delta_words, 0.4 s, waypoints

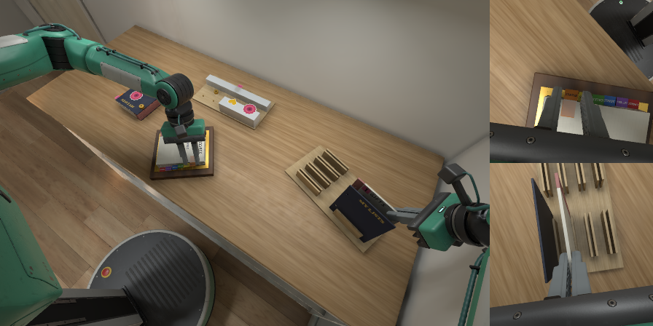R 323 512 150, -28 88 38, 80 0 60, 3. L -177 592 345, 3 91 -40, -100 0 -7, 24. Base. Camera 659, -2 87 49, 100 3 0

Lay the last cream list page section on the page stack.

R right 0 tipaway 0 close 3 L left 1 down 5 away 9 tipaway 0 close 24 B500500500
